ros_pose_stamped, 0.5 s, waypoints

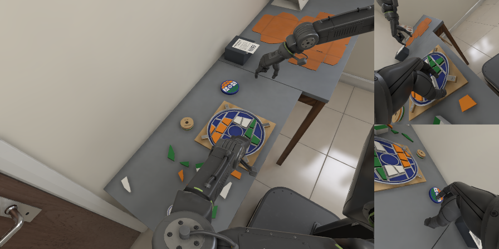R 463 -328 115, 0 0 -100, 88 48 0, 37, tips 12 5 105, 13 73 105, 5 37 62, -8 34 55, -18 33 50. L 387 19 66, 1 -1 -100, -4 100 -1, 20, tips 13 -16 104, 13 -61 105, 5 -37 62, -8 -34 55, -18 -33 50. Base. Camera 301 350 757, 39 -40 -83, -81 -58 -9
right_pose: {position: {x: 0.4632, y: -0.3284, z: 0.1153}, orientation: {x: -0.510, y: -0.860, z: -0.001, w: 0.001}}
right_gripper: {position: 0.0371}
right_thumb: {thumb_x: 0.0124, thumb_y: 0.0052, thumb_z: 0.1047}
right_index: {index_x: 0.0128, index_y: 0.0727, index_z: 0.1055}
right_middle: {middle_x: 0.0053, middle_y: 0.0370, middle_z: 0.0619}
right_ring: {ring_x: -0.0080, ring_y: 0.0336, ring_z: 0.0552}
right_little: {little_x: -0.0182, little_y: 0.0328, little_z: 0.0495}
left_pose: {position: {x: 0.3866, y: 0.0193, z: 0.0660}, orientation: {x: -0.019, y: 1.000, z: -0.004, w: 0.004}}
left_gripper: {position: 0.0198}
left_thumb: {thumb_x: 0.0127, thumb_y: -0.0164, thumb_z: 0.1044}
left_index: {index_x: 0.0128, index_y: -0.0611, index_z: 0.1050}
left_middle: {middle_x: 0.0050, middle_y: -0.0366, middle_z: 0.0618}
left_ring: {ring_x: -0.0080, ring_y: -0.0340, ring_z: 0.0550}
left_little: {little_x: -0.0183, little_y: -0.0332, little_z: 0.0497}
base: {forward: 0.0000, left: 0.0000, turn_left: 0.000}

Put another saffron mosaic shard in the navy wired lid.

right_pose: {position: {x: 0.4635, y: -0.3282, z: 0.1154}, orientation: {x: -0.510, y: -0.860, z: -0.001, w: 0.000}}
right_gripper: {position: 0.0369}
right_thumb: {thumb_x: 0.0125, thumb_y: 0.0052, thumb_z: 0.1047}
right_index: {index_x: 0.0128, index_y: 0.0732, index_z: 0.1055}
right_middle: {middle_x: 0.0052, middle_y: 0.0369, middle_z: 0.0614}
right_ring: {ring_x: -0.0080, ring_y: 0.0336, ring_z: 0.0546}
right_little: {little_x: -0.0174, little_y: 0.0330, little_z: 0.0492}
left_pose: {position: {x: 0.3679, y: 0.0681, z: 0.0433}, orientation: {x: -0.014, y: 1.000, z: -0.001, w: 0.000}}
left_gripper: {position: 0.0190}
left_thumb: {thumb_x: 0.0126, thumb_y: -0.0163, thumb_z: 0.1042}
left_index: {index_x: 0.0127, index_y: -0.0616, index_z: 0.1050}
left_middle: {middle_x: 0.0052, middle_y: -0.0366, middle_z: 0.0627}
left_ring: {ring_x: -0.0080, ring_y: -0.0340, ring_z: 0.0545}
left_little: {little_x: -0.0178, little_y: -0.0333, little_z: 0.0490}
base: {forward: 0.0006, left: 0.0003, turn_left: 0.000}
